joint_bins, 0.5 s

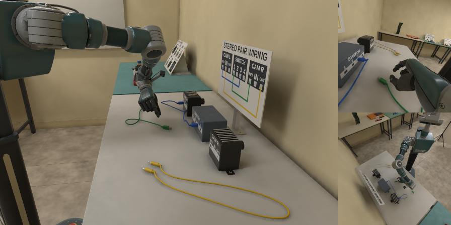R joints 82 16 -124 74 -85 113 33, 466 -203 61, 2 -53 -85, -82 -49 29, 0, tips 25 54 119, 22 86 126, 5 40 64, -10 38 59, -21 38 54. Torso joints 737. Base. Camera -256 -862 463, 72 59 -37, 64 -77 0

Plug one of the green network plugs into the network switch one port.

122 121 129 73 169 134 138 0 128 128 128 128 128 128 128 128 128 128 128 128 128 128 128 128 128 128 128
